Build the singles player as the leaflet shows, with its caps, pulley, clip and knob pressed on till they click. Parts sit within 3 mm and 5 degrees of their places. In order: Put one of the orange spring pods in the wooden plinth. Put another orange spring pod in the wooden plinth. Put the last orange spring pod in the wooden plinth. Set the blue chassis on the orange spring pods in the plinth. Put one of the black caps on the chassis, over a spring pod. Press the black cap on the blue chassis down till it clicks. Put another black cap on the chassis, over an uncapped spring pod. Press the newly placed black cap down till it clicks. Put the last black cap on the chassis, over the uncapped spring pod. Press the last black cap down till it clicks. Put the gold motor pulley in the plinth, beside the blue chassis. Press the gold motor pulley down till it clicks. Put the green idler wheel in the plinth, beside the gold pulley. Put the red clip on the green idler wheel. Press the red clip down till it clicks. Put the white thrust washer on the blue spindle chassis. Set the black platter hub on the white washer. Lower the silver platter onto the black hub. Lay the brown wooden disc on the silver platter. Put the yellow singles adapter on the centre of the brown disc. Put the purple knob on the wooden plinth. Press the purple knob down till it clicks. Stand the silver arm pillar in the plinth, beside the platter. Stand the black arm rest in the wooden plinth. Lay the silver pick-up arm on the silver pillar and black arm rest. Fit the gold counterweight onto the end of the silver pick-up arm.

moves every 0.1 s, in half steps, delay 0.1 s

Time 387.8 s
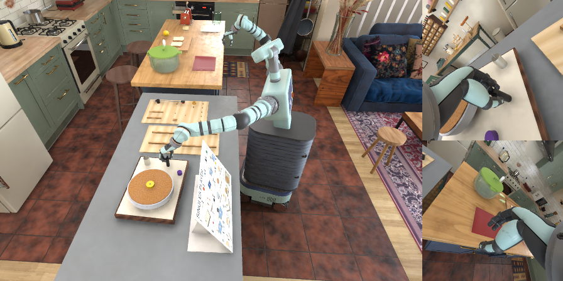C543 R532691725500600500413500548037t513514605i520564606m505564606e606690743 L445749483500600502594500534017t513477605i520447606m505447606e540698503

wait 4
Li500501499m500501499
hold
hold
L502484501
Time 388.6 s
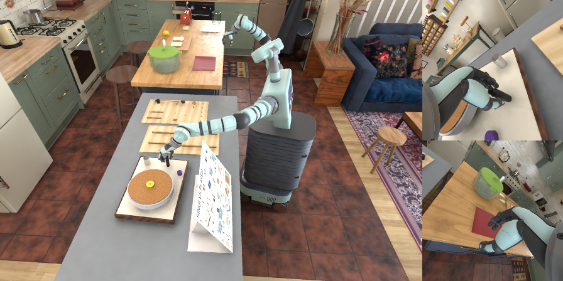C543 R532691725500600500413500548037t513514605i520564606m505564606e606690743 L445749483500600502594500534023t513479605i520443605m505443605e540698503

L504472502
L504460502
L504454502
L504462502
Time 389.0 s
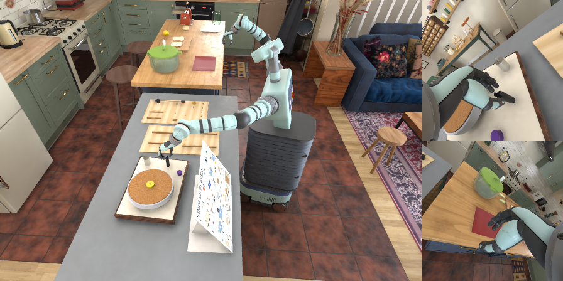C543 R532691725500600500413500548037t513514605i520564606m505564606e606690743 L445743483500600502594500534023t513479605i520443605m505443605e540697503

L502472501
L502484501
hold
hold
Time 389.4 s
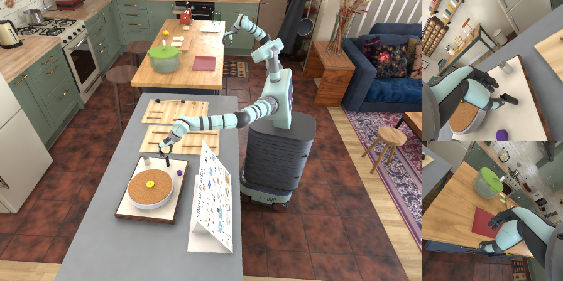C543 R532691725500600500413500548037t513514605i520564606m505564606e606690743 L445738483500600502594499534023t513479605i520443605m505443605e540696504

L504508500t500502499i500497500m501497500
L502520501t500502499
L502532501497500501500t500501500
L502538501496498500500
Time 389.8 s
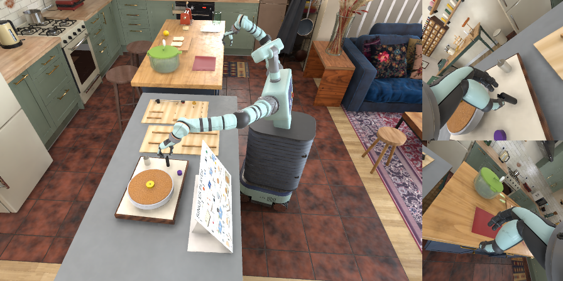C543 R532691725500600500413500548037t513514605i520564606m505564606e606690743 L445742483500600502594500534027t513480604i520441605m506441605e540697504

L502532501
L502520501
hold
L504498502
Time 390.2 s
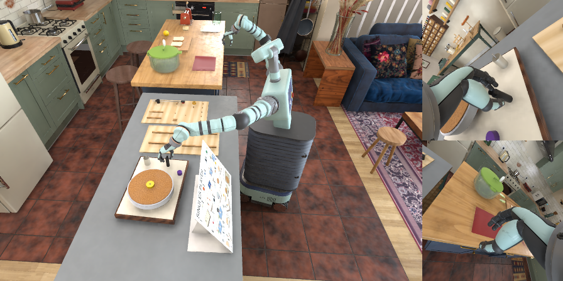C543 R531691725500600500413500548037t513514605i520564606m505564606e606690743 L445749483500600500594500535027t513480604i520440605m506440605e540699503

Lt500497500i500502500m500502500
Lt500495500i500504500m500504500
Lt500495500i500504500m500504500
Lt500496500i500504500m500504500
Lt500496500i500504500m500504500
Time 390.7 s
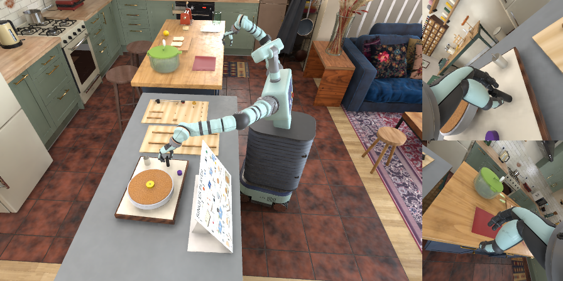C543 R532691725500600500413500548037t513514605i520564606m505564606e606690743 L445749483500600500594500535020t513476604i520444605m506444605e540699503

Lt500496500i500504500m500504500
Lt500496500i500504500m500505500
Lt500499500i499501500m499500500
Lt500495498i499501499m499501499
